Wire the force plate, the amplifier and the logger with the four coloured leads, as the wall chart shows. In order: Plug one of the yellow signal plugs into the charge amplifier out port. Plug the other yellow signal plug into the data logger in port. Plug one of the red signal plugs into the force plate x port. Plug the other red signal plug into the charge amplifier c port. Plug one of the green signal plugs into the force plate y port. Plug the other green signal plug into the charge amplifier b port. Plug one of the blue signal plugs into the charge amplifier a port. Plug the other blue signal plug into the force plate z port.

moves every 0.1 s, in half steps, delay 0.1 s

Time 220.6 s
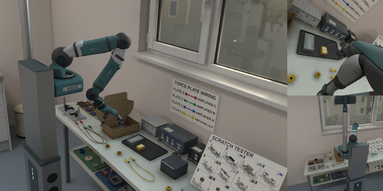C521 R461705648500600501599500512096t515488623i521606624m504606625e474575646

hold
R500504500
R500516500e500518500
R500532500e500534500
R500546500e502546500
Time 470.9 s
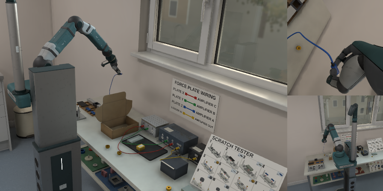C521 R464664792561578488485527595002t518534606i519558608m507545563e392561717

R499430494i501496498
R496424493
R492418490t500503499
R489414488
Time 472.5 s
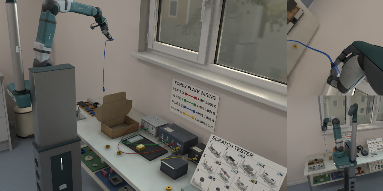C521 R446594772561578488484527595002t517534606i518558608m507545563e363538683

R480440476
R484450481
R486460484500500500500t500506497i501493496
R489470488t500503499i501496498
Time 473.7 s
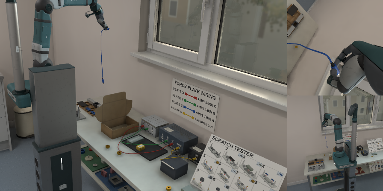C521 R440578766561578488484527595002t517534606i519558608m507545563e359537678

hold
hold
hold
hold
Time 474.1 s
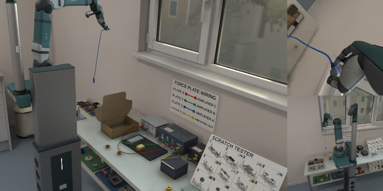C521 R441578766561578488484527595002t517534606i519558608m507545563e359537678

B499500500
B495500500
B487500500
B479500500
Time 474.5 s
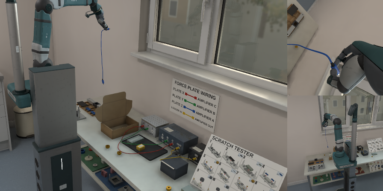C521 R441578765562578488484528595002t517534606i519558608m507545563e361537676

B471500501
B464500501
B457500501
B451500501
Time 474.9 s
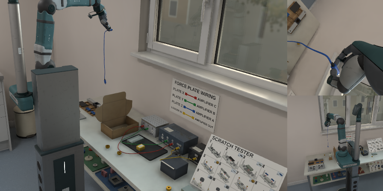C521 R449578754562578488484527595002t517534606i519558608m507545563e370537664

B446500501
B440500501
B436500501
B434500501
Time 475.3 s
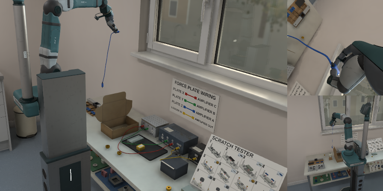C521 R464578734562578488484527595002t517534606i519558608m507545563e386537643

B432500501
B430500501
B429500502
B431500502
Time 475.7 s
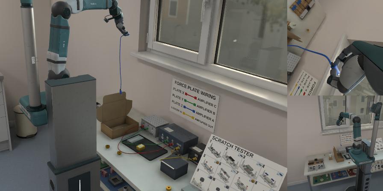C521 R482578710562578488483527595002t517534606i519558608m507545563e404537619

B433500501
B435500501
B438500501
B443500501
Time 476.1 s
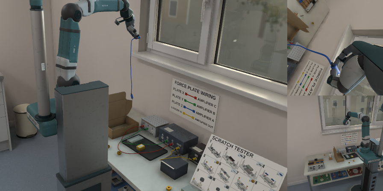C521 R500578687562578489483527595002t517534606i519558608m507545563e422537596

B448500501
B455500501
B461500501
B467500501
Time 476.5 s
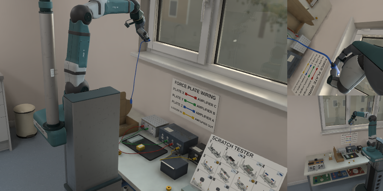C521 R513578670562578489483527595002t517534606i519558608m507545563e434537579

B475500500
B483500500
B491500500
hold
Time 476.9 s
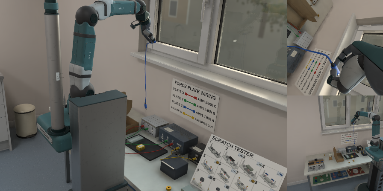C521 R519578662562578489483527595002t517534606i519558608m507545563e439537573

hold
hold
hold
hold
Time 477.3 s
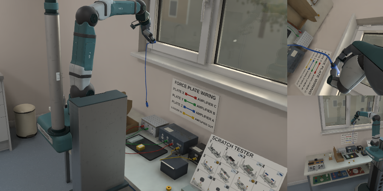C521 R519578662562578489483527595002t517534606i519558608m507545563e439537573

hold
hold
hold
hold
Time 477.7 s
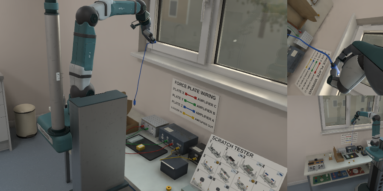C521 R519578662562578489483527595002t517534606i519558608m507545563e439537573

hold
hold
hold
hold
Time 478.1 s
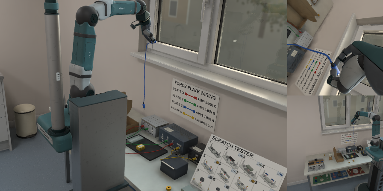C521 R519578662562578489483527595002t517534606i519558608m507545563e439537573

hold
hold
hold
hold
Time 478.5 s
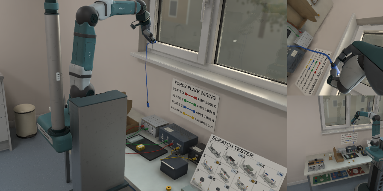C521 R519578662562578489483527595002t517534606i519558608m507545563e439537573

hold
hold
hold
hold
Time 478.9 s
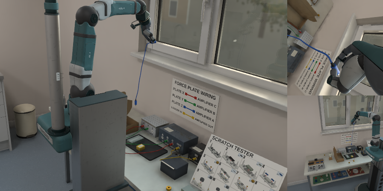C521 R519578662562578489483527595002t517534606i519558608m507545563e439537573

hold
hold
R501514487500502500500
R502532473498504502500
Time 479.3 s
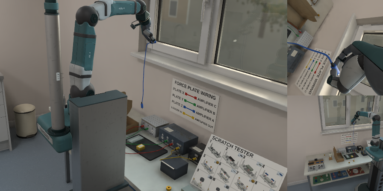C521 R519578662562578489483527595002t517534606i519558608m507545563e439537572

R505546464498506502500
R506556462497506503500
R502560463497506503500t501504499i501495497
R495562466497506503500t501503499m500500501
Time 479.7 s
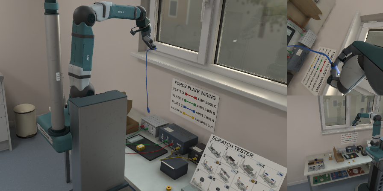C521 R520589654560579484487529595002t517534606i519558608m507545563e436537569

R485564460497504503500
R477564452497504503500
R475564440497506503500t500504498i500495497
R475566432497508505500t500505498i500494497m500500499
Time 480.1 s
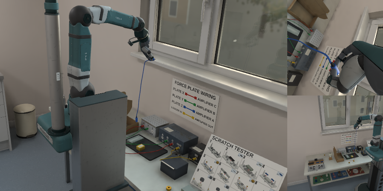C521 R516604644557580481489531595003t518534606i519558608m507545564e431537564

R486566425495512505500t500506497
R498566423495514505500t500507497i501493496
R508566431497516505500i502492495
R516566441497516505500t501508496i502491495
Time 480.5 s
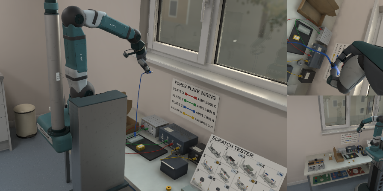C521 R514619628553581473497533594002t518534606i518558608m507545563e427537560

R517568455495512505500
R515570464495510505500
R508570470495508505500
R498568474495506505500
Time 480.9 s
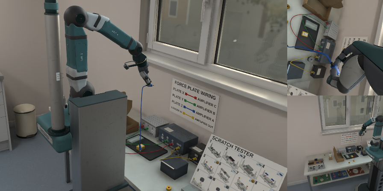C521 R516634618547582466505536593002t518534606i519558608m507545563e432537565

R493556479497504505500
R492542483497502503500t500507497i501492496
R496524491t500506497i501493496
Rt500503499i501496498
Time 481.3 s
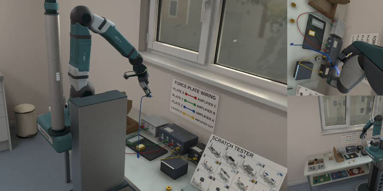C521 R515645614544582463506539592002t518534606i518558608m507545563e435537567

hold
hold
hold
hold
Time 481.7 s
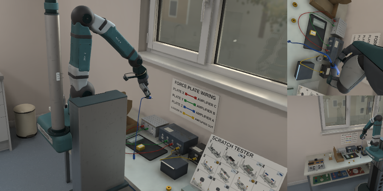C521 R515646614544582463506539592003t518534606i519558608m507545563e435537567

hold
hold
hold
hold
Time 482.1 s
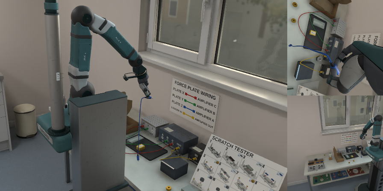C521 R515646614544582463506539592003t518534606i519558608m507545563e435537567

hold
hold
hold
hold
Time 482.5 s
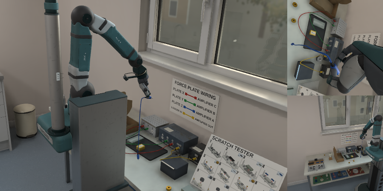C521 R515646614544582463506539592003t518534606i519558608m507545563e435537567

hold
hold
hold
R495508497498502502500
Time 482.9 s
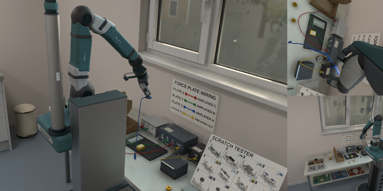C521 R515646614544582463506539592003t518534606i519558608m507545563e435537567

R494516493
R501520494498502502500
R505522497498502502500
R510520500498502502500
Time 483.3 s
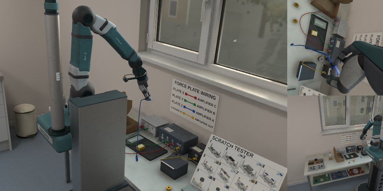C521 R515649613542582462506540592003t518534606i519558608m507545563e438537569

R511520502
R507520505498500502500
R501520504498498502500
R493520506
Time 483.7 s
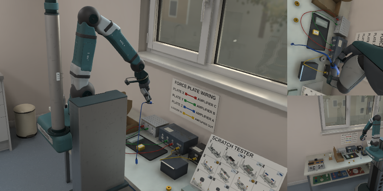C521 R517654613540583460506541591003t518534606i519558608m507545563e443537572

R487520507500496502500
R489528515500494500500
R492536530500490500500
R494534559505484493500
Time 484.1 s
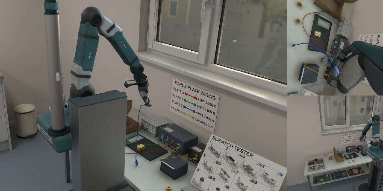C521 R515659616541583462502541591003t518534606i519558608m507545563e448538576

R491532584510478488500
R486540589511476485500t499504498i500495497
R485554583513478485500t500505498i501494497
R489574566510482488500t500506497i501493496
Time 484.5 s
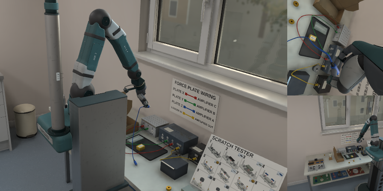C521 R514668632553580474491536593003t517534606i519558608m507545563e456542587

R492590549506486491500t500507497i501492496
R496596540503488493500t501508496i501492495
R500596539501488496500i502491495
R508592547497488497500
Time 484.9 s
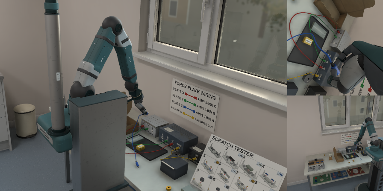C521 R514688642560578482484534593002t517534606i518558608m507545563e469555605

R516584556495486497500
R524574566491482498500
R532566573489482498500
R537560576489482498500
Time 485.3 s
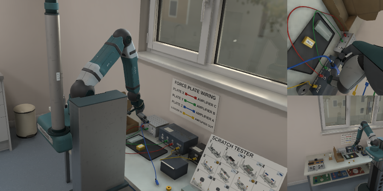C521 R519705655564576485474539588002t517534606i520558608m507545563e478571618

R537558576487480499500
R540560571486480501500
R542564565486482501500
R542570554486482501500
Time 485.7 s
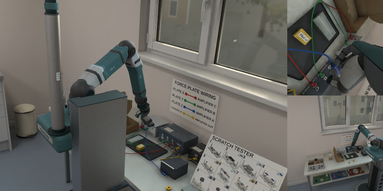C521 R528719671566574486462548579002t517534606i520558608m507545563e483588627

R539574541488484501500
R533576528492488500500
R523572520496492499500
R515562511498496500500
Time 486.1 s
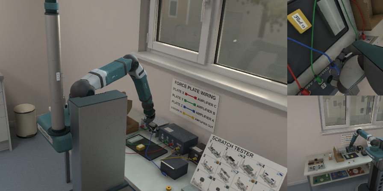C521 R537736679567573487454555570002t517534606i520558608m507545563e487608631

R508552507
R503540505
R501530504t501507497i501493495
R500516502t501506498i500493496
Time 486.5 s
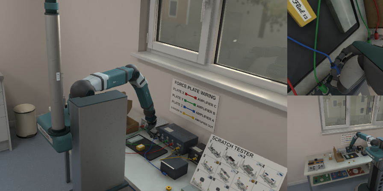C521 R539746680567573486453555569002t517534606i520558608m507545563e488618632

Rt500503499i499496498
hold
hold
R500498500500500500500i501496497
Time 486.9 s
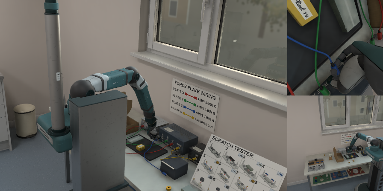C521 R539748680567573487453555569003t517534606i518558608m507545563e488618632

hold
R500492500
R500482500
R500466500
